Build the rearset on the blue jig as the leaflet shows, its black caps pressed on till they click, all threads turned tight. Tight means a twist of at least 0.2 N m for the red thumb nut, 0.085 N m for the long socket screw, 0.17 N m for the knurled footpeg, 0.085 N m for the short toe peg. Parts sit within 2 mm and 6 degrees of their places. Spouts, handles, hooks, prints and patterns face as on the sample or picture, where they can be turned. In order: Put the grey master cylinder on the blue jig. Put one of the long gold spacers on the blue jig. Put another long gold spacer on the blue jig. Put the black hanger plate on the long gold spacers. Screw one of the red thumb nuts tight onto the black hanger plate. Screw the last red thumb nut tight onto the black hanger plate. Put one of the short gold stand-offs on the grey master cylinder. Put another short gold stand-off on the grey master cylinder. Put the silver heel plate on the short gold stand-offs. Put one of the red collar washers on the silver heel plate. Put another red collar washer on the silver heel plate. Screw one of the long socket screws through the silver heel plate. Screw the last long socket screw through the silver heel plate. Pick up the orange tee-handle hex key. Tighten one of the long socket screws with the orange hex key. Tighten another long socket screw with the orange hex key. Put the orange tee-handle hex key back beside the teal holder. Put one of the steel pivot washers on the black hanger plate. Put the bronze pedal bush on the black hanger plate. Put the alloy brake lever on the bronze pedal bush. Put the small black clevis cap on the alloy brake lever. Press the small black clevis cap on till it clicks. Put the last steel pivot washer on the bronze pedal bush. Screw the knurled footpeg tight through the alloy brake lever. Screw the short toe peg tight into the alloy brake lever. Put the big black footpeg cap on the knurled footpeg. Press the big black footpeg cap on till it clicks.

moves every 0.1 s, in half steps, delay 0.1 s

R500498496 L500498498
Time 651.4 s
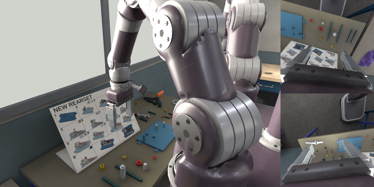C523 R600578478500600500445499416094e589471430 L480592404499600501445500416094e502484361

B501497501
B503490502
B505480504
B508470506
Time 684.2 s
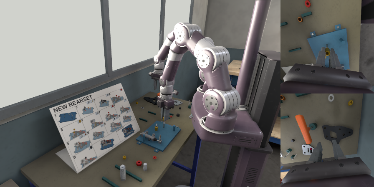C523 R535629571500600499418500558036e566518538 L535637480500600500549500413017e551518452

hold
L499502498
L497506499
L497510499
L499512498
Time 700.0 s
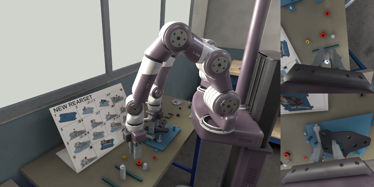C523 R519643457500600500557500582032e549524472 L493632399499600499549500413027e527514403

R503508501
R503508501
R503508501
R503506501
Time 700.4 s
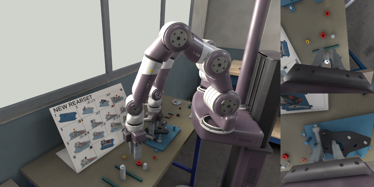C523 R519646457500600500557500582032e548526472 L493632399499600499549500413027e527514403

R503506501
R503504501
R503502501
hold
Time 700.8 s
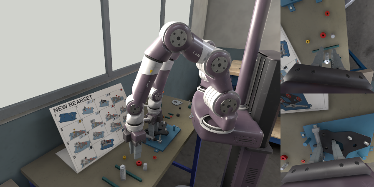C523 R519647457500600500557500582032e547527472 L493632399499600499549500413027e527514403

hold
R503500501500500500510
R503500501500500500505
hold
hold
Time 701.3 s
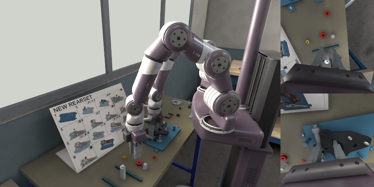C523 R519648457500600500557500582037e547528471 L494632399499600499549500413027e527514403

hold
hold
R501482502
R500466506500504500500
R491456533500520500500
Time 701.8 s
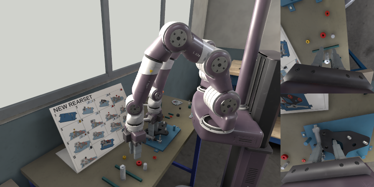C523 R518645457500600500557500582037e548527472 L493632399499600499549500413027e527514403

R480456565500540500500
R469470593500558500500
R463486610500570500500
R458494619502574499500
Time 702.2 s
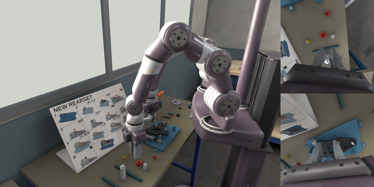C523 R513638472500600499581500559037e549521481 L494632399499600499549500413027e527514403

R458498619502574499500
R457500617502574499500
R452502617502576499500
R443504609503576501500
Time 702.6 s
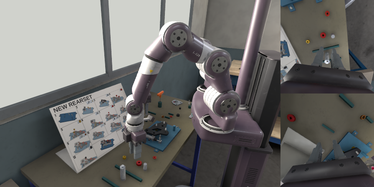C523 R503638497501600499600499508037e544523496 L494632399499600499549500413027e527514403

R432506601503576501500
R414510578503572501500
R402516552503564501500
R407522525503548501500
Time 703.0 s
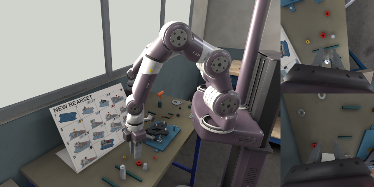C523 R486640516501600499589499455037e537531508 L494632400499600499549500413027e527514403

R421524507503534501500
R451524500501522502500
R474520499501512502500
R491510499
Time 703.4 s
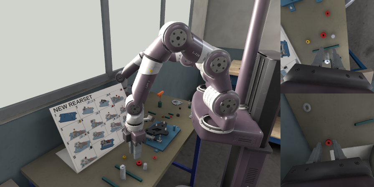C523 R472645517501600499577498436037e528546509 L493632400499600499549500413027e528514403

R498502501
hold
hold
R503510490 L503498503500488500500
R504522483 L505498509500472500504
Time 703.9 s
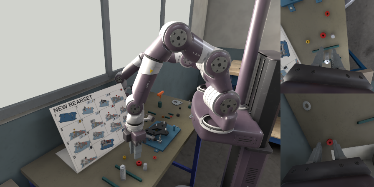C523 R471646518501600500576499435037e528548509 L494632400499600499549500413027e528514403

R506532487 L508504516501448502500
R503536492 L511510524501428502504
R503530497 L513516527500414500500
R502516499499500503463 L513520527500408500500
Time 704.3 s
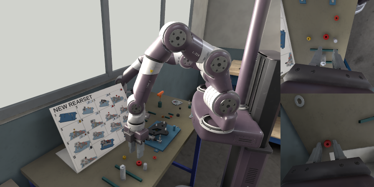C523 R472653515501600500576499435037e526553508 L495633403499600500577501436035e527514405

R503506501 L514524525500418500500
R503500501500500500500 L512526519500436500500
L507526512501460502500
L505522507503480501500
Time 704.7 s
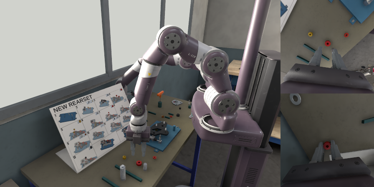C523 R472655515500600499576499435025e526554508 L497639408500600499600500491035e525517408

L503512501
hold
hold
L501498502
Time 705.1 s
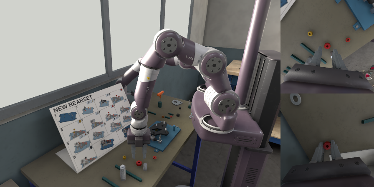C523 R472655515501600499576499436025e526554508 L497642409499600500600501500035e523520408

R502498499
R502486499
R502466499
R504436500
R513412499500494500500
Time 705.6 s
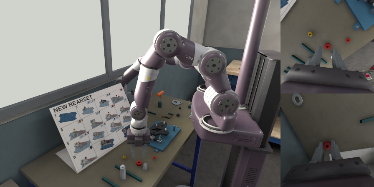C523 R472652515500600499576499436025e527552508 L497642409499600500600501499035e523520408

R536404495500472500500
R565412490500446500500
R589428487499426498500
R604448486501412497500
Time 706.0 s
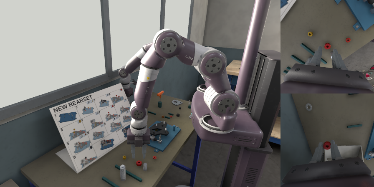C523 R479633514499600500588501453025e535533507 L497642409499600500600501499035e523520408

R609462478501402497500
R606476468499400498500
R597490452499398498500
R585504437501396497500
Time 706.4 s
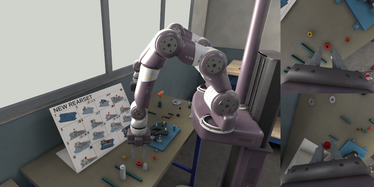C523 R500625509499600500598501520025e549517504 L497642409499600500600501499035e523520408

R571518422501396497500
R559530409499400498500
R549538404497406499500
R540542408497412499500
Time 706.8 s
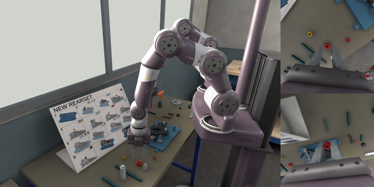C523 R516628493500600501558499582025e555513495 L497642409499600500600501499035e523520408

R532540421497426499500
R527536436498442501500
R519528461498462501500
R512520480498480501500
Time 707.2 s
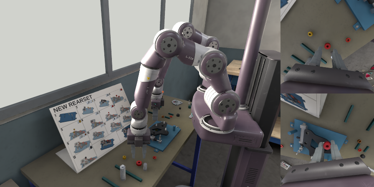C523 R523637476500600501507499600025e554517484 L497642409499600500600501499035e523520408

R505510492498492501500 L503498501
hold
hold
hold
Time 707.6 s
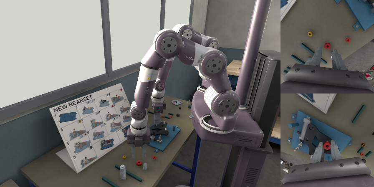C523 R524640473500600500497500600025e553519482 L497642409499600500600501499035e523520408

R503502501
R501506502
R501508502
R503508501
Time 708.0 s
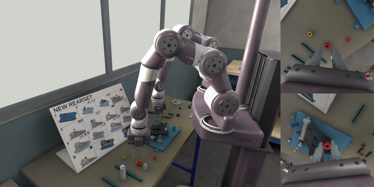C523 R524641473500600500497500600025e552519482 L497642409499600500600501499035e523520408

R503508501
R503506501
R503504501
R502504499
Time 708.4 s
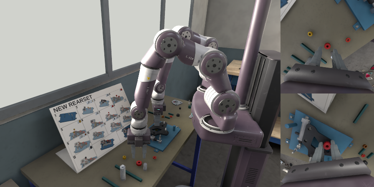C523 R524643473500600500497500600025e551521482 L497642409499600500600501499035e523520408

R500506500
hold
hold
R503502501500548500500
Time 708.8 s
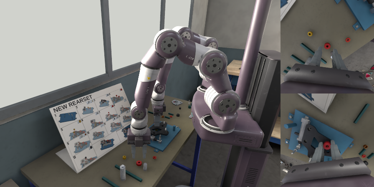C523 R524643473500600500497500600025e550521482 L497642409499600500600501499035e523520408

R503502501500598500500
R503502501500618500500
R503502501500620500500
R503502501500620500500
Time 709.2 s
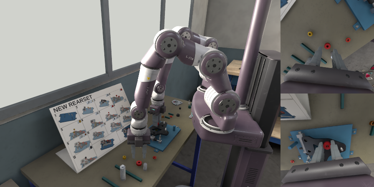C523 R524643473500600500561500579025e550521482 L497642409499600501600501499035e523520408

R503502501500620500500
R503502501500620500500e490500497 Le502500499
R503502501500620500500
R503502501500620500500
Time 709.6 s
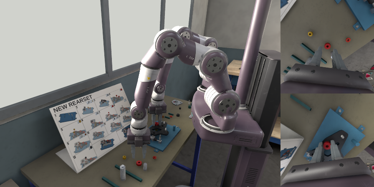C523 R524643473500600500600500503025e550521482 L497642409499600500600501499035e523520408

R502502499500620500500
R502502499500620500500
R502502499500620500500
R502502499500620500500
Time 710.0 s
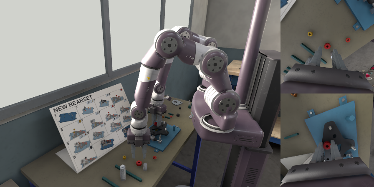C523 R524643473501600500565499424025e549521482 L497642409499600500600501499035e523520408

R502502499500620500500
R502502499500620500500
R500502500500620500500
R500502500500622500500
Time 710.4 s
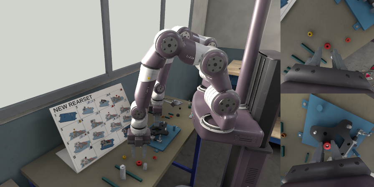C523 R524643473501600500482500402025e549521482 L497642409499600500600501499035e523520408

R500502500500620500500
R500502500500620500500
R501502502500620500500
R501502502500620500500
